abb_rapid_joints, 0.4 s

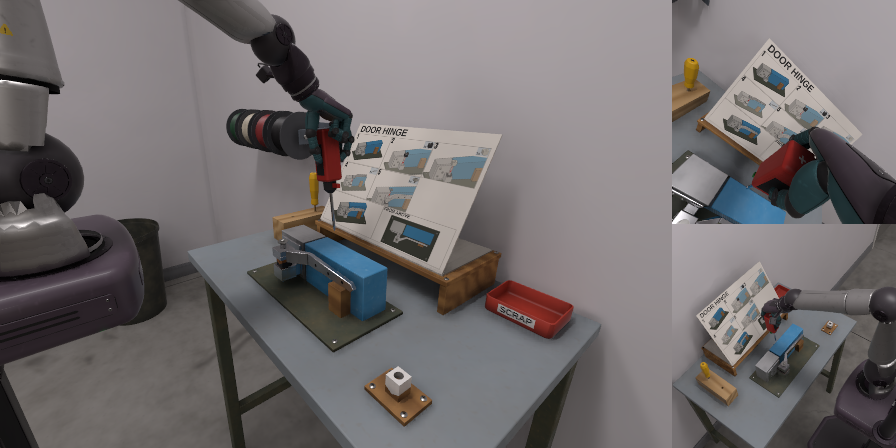R joints -25 10 -23 109 -5 24 6, 538 27 300, 0 -8 -100, 100 -1 0, 36, tips 14 20 124, 24 71 126, 6 72 125, -10 43 56, -22 41 51. Torso joints 775. Base. Camera 117 -547 416, 57 74 -35, 79 -61 -1
MoveAbsJ [-25.3,10.1,-23.3,109.3,-4.6,24.5,6.2], vmax, fine, tool0;
g_MoveTo 36.0;
Set_thumb [14.4,20.4,124.2];
Set_index [23.6,71.4,125.6];
Set_middle [5.8,71.5,125.2];
Set_ring [-10.0,43.0,55.8];
Set_little [-21.8,41.3,50.8];
Set_torso [775.3];
Set_base [0.0,0.0,0.0];

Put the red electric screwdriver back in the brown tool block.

MoveAbsJ [-39.9,15.4,-23.7,103.2,-13.0,28.0,28.7], vmax, fine, tool0;
g_MoveTo 20.8;
Set_thumb [16.4,50.3,115.2];
Set_index [22.2,56.9,122.2];
Set_middle [6.0,56.4,119.8];
Set_ring [-10.1,43.2,55.6];
Set_little [-21.4,41.3,50.8];
Set_base [-0.2,0.2,0.0];
